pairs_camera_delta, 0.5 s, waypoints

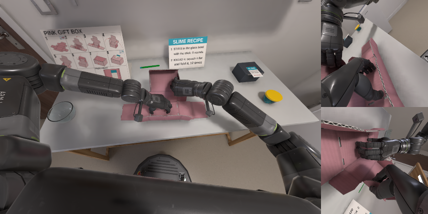R 87 -110 554, -12 -49 87, -98 21 -1, 0, tips 17 39 124, 21 51 126, 4 50 124, -13 47 122, -28 49 110. L -4 27 581, 1 43 90, -99 11 -5, 67, tips 14 -6 124, 21 -88 125, 4 -87 125, -12 -88 121, -27 -90 109. Base. Head 6 54. Camera 1325, -1 -53 -85

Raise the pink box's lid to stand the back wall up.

R: position x=+2 y=-10 z=+11 rotation rx=-5.7 ry=+0.3 rz=+0.5 grip=+1 thumb thumb_x=+1 thumb_y=+31 thumb_z=-16 index index_x=-3 index_y=-22 index_z=-11 middle middle_x=+1 middle_y=-5 middle_z=-3 ring ring_x=+1 ring_y=-6 ring_z=-3 little little_x=+0 little_y=+1 little_z=+0 | L: position x=-3 y=+8 z=+14 rotation rx=-0.4 ry=-1.0 rz=-0.5 grip=-15 thumb thumb_x=+4 thumb_y=-11 thumb_z=+1 index index_x=+0 index_y=-1 index_z=+0 middle middle_x=+0 middle_y=+0 middle_z=+0 ring ring_x=+0 ring_y=+0 ring_z=+0 little little_x=+0 little_y=+0 little_z=+0 | base forward=+0 left=+0 turn_left=+0.1 | head pan=+0.0 tilt=-0.2
